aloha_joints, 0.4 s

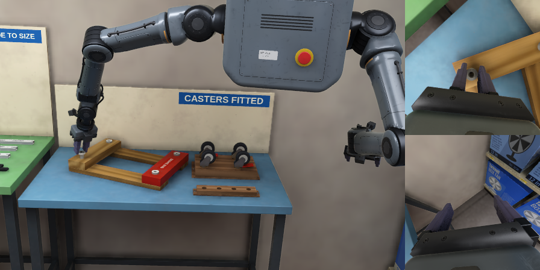R joints -45 14 -3 124 24 -33 -168, 315 -356 159, 71 -28 -65, -34 -94 4, 94. L joints -1 79 -47 65 -22 -5 -58, 296 765 89, 25 30 -92, 75 -66 0, 27. Torso joints 606. Base. Camera -1250 47 761, 93 13 -34, 15 -99 5
[-0.020, 1.374, -0.817, 1.128, -0.388, -0.081, -1.005, 0.29, -0.794, 0.245, -0.059, 2.171, 0.422, -0.582, -2.927, 1.00, 0.606, 0.000, 0.000, 0.000]

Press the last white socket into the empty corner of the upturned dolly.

[0.001, 1.333, -0.821, 1.082, -0.394, -0.079, -1.037, 0.00, -0.795, 0.247, -0.057, 2.173, 0.421, -0.583, -2.925, 1.00, 0.606, 0.000, 0.000, 0.000]
